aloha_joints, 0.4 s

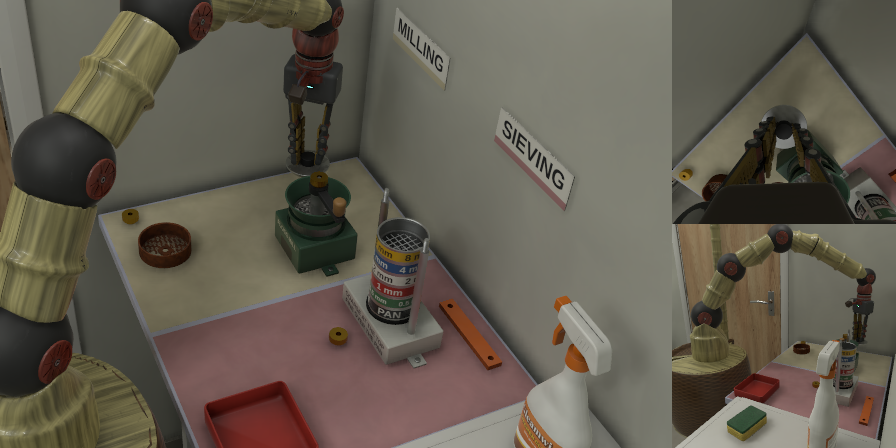R joints -30 31 19 68 0 62 -14, 640 353 116, 0 0 -100, 69 -72 0, 26. Torso joints 122. Camera -75 -809 1088, 43 64 -64, 86 -51 7
[-0.522, 0.540, 0.335, 1.185, 0.002, 1.077, -0.240, 0.20, 0.122]

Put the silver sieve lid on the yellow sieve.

[-0.455, 0.421, 0.293, 1.226, 0.002, 1.203, -0.306, 0.17, 0.122]
